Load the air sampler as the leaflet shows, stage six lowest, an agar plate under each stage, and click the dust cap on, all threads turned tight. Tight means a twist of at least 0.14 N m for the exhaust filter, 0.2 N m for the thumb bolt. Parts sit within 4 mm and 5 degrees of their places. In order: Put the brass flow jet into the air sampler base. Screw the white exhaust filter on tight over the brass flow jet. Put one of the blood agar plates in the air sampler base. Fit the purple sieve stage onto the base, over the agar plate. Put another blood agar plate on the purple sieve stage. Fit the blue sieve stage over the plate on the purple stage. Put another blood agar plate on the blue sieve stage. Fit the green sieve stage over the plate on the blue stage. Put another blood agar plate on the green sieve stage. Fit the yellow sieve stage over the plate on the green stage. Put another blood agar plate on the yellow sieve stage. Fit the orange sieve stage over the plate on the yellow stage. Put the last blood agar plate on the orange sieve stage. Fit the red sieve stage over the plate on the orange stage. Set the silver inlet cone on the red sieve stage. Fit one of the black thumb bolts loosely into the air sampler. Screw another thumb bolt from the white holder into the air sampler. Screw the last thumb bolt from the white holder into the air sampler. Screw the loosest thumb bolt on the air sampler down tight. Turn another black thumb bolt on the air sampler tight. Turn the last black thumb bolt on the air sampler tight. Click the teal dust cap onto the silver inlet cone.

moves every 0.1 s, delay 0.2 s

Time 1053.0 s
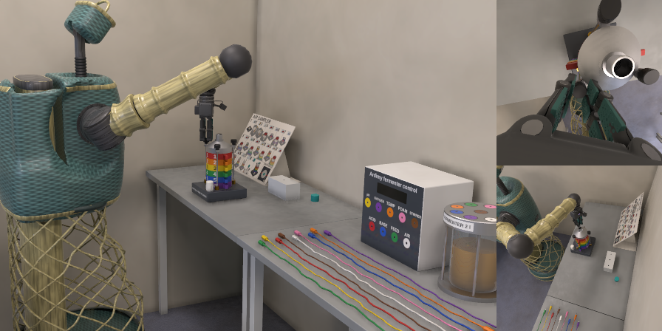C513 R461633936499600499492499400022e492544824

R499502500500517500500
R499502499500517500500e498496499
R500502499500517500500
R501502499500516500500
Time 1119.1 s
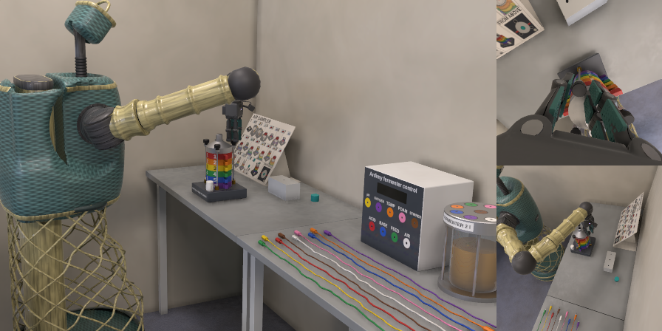C513 R490633934500600499480499402030e499563814

R500499500500448499500e504513500
R500500500500448499500
R500501500500449500500e503511502
R499500501500449500500e504514500
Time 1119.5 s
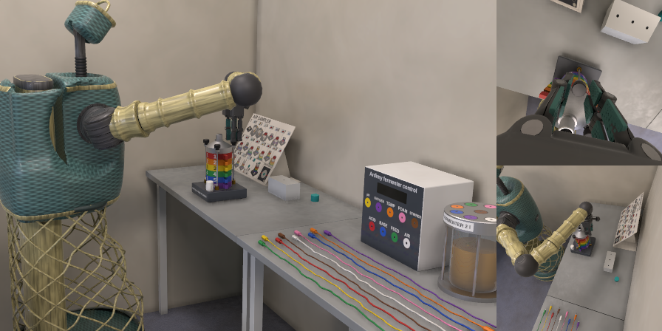C513 R490633934500600499555499416030e501568814

R500500501500448500500
R500500500500448499500e503511500
R499499500500449499500
R499500500499449500500e502509502
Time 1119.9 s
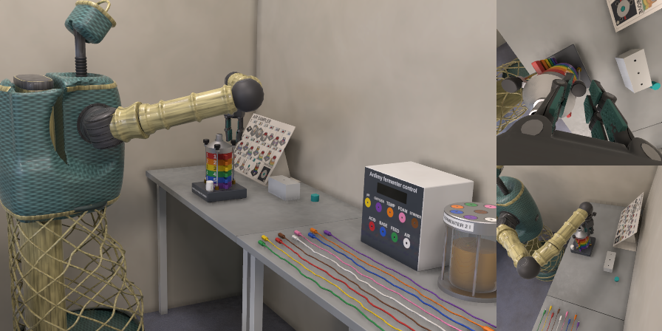C513 R491633934500600499598500480031e502572814

R500499501499449500500e503512502
R500501501500448500500
R500500500500448500500e502508500
R499500499500449500500
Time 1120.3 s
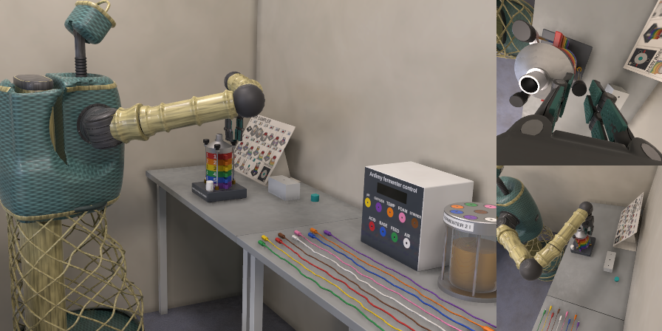C513 R490633934500600499584501554030e504577815

R499500500500449500500e502510500
R500500501500449500500
R500500500500448500500e502510500
R499499500500448500500
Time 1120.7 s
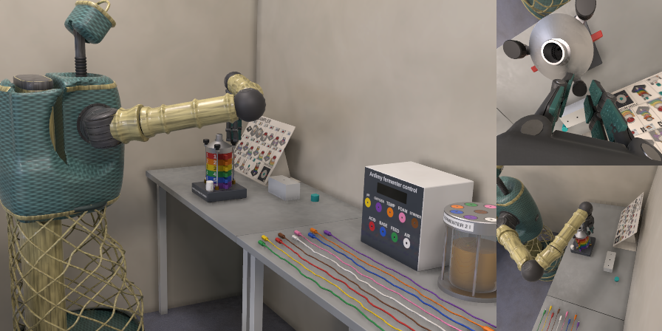C513 R490633934500600499521501598030e504581815

R500500500500449499500e501507502
R500500501500449499500e502510500
R499501500500458500500
R500501500500479500500
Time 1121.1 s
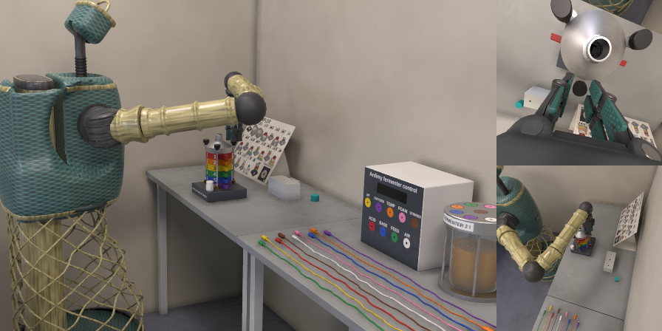C513 R490633934500600499446501584030e505584815

R500501500
hold
R500500500500500500483
hold
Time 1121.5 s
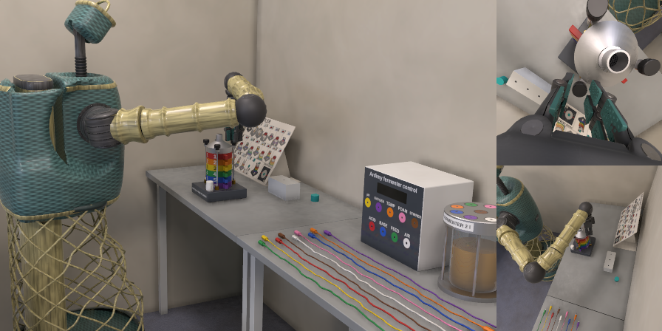C513 R490634934500600499424501565030e505586815

hold
hold
R500500500500503500500
R500500500500520500500e500500499
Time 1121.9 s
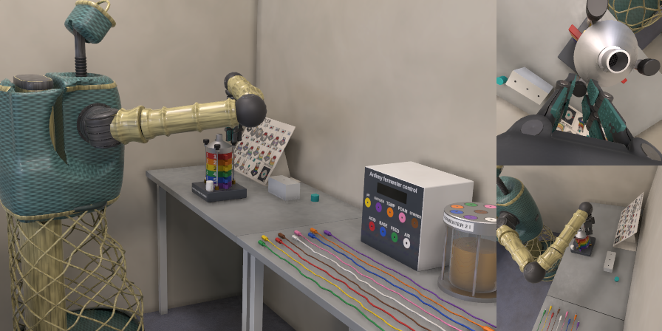C513 R490634934500600499424500565022e505586815

R500500500500540500500
R500500500500550500500e499494499
R500500500500552500500
R500500500500552501500e498491501
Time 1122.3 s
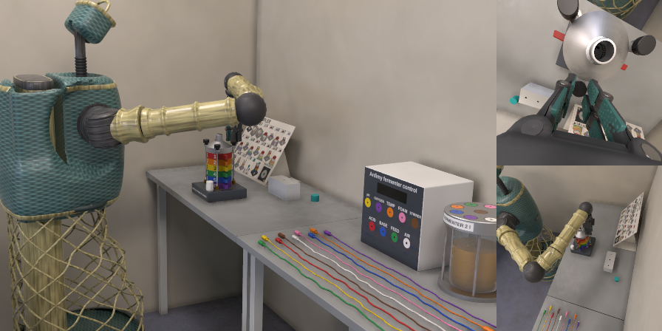C513 R490634934500600499455501590022e505585815

R500500500500552500500e499494499
R500500500500552500500
R500500500500552500500e498491500
R500500500500552500500e498492501
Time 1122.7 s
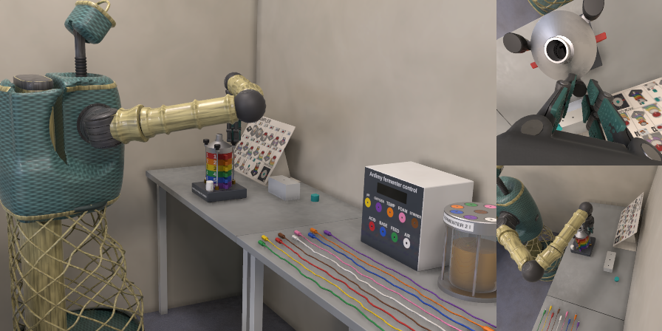C513 R490634934500600499532501595022e505582815

R500500500500552500500e498492500
R500500500500553500500
R500500500500553500500e498490500
R500500500500552500500e498492501
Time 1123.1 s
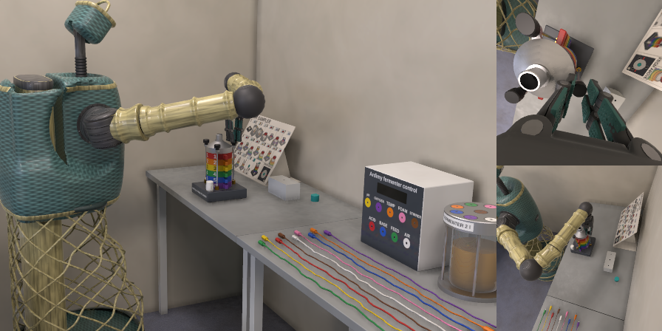C513 R490634934500600499589500545022e504578814

R500500500500552501500e498492499
R500499500500553501500e497489500
R500499500500553500500e497489500
R500499500500553500500e497490501
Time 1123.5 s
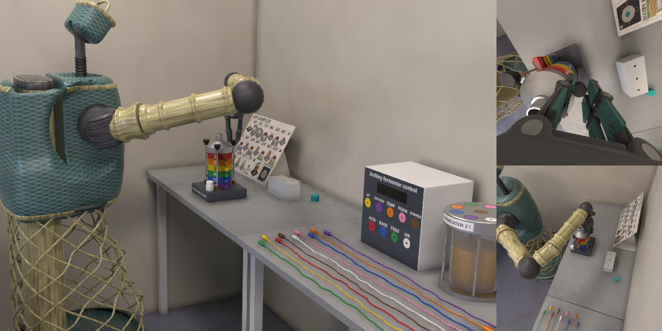C513 R490634934500600500595500470022e503574814

R500499500500554500500e497489501
R500499500500554500500
R500499500500553500500e496488501
R499499500500552500500
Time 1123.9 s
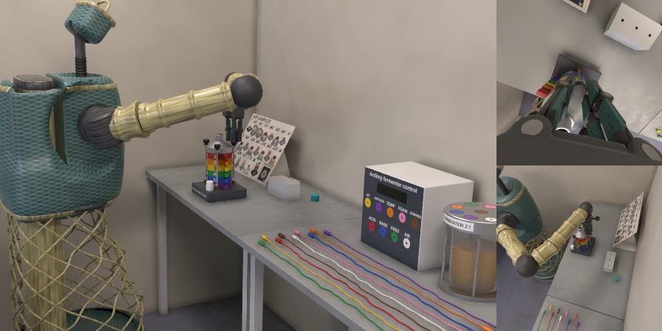C513 R490634934500600499546499411023e501569814

R500500500500553500500e497490501
R499500500500553500500
R499500500500553501500e496488501
R499500500500553501500e495487501
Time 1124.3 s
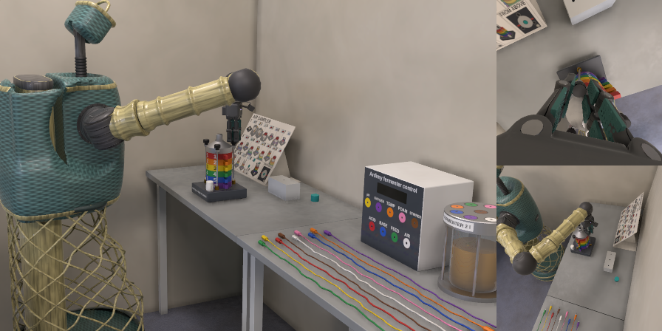C513 R490634934500600499469499405023e500564815

R499500500500550500500e495487501
R499499500500533500500
hold
hold
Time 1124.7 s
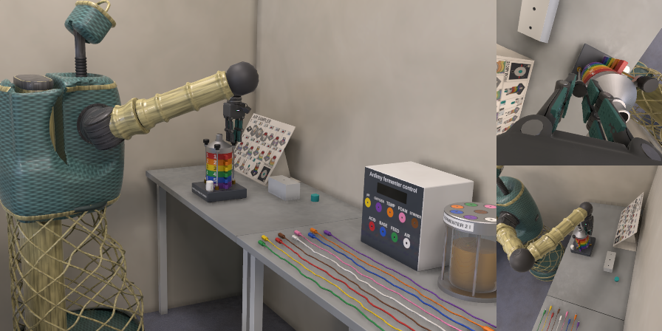C513 R490634934500600499414500449023e498558815

hold
hold
R499499500500500500510
R499499500500500500507
hold
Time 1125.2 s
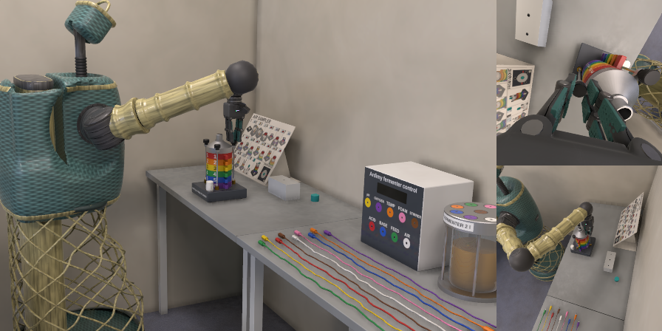C513 R490634934500600499411500454022e497558815

hold
R500499500
R500492500
R499484500e497493499
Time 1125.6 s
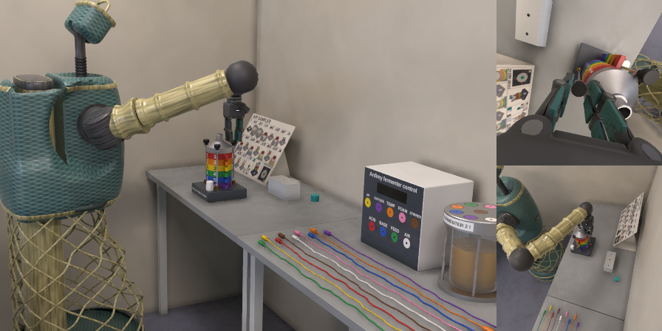C513 R490634934500600499411500454030e497557815

R497477497500496500500e497494496
R495475494500490500500e496493492
R494481491500485500500e497497490
R493489489499483500500e499501489
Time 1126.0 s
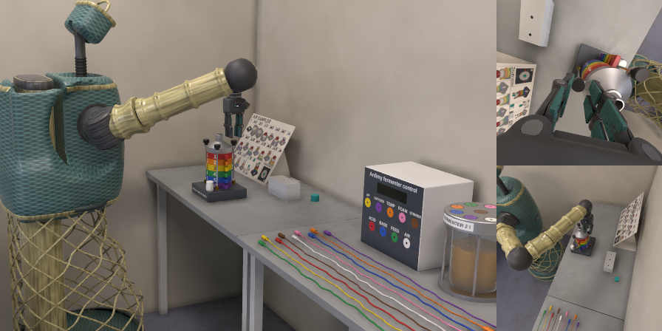C513 R490628933500600499412500452030e496555814

R493495488499483500500e500503489
R492497488500482500500e500504489
R491499489500482500500e500504489
R492500489500482500500e501506489
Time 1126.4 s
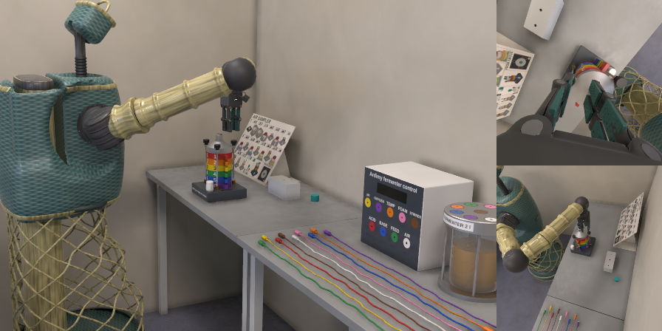C513 R487622929500600499426499432030e496555809

R492502489500482500500e501507489
R492502488500483500500e500506489
R492502488499483500500e500506490
R492502489499482500500e501507490
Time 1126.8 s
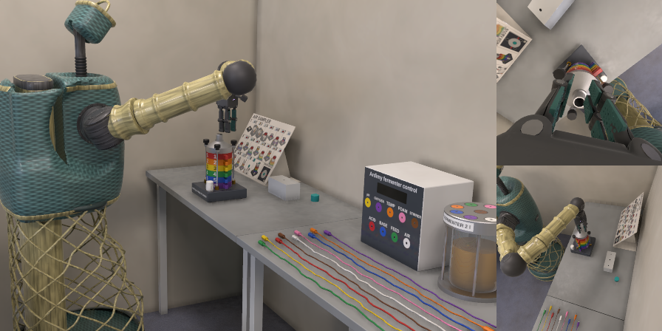C513 R483622924500600500448500415030e496557804

R492504489500482500500
R492504488500482500500
R492505488500482500500
R492506489500482500500e501510491
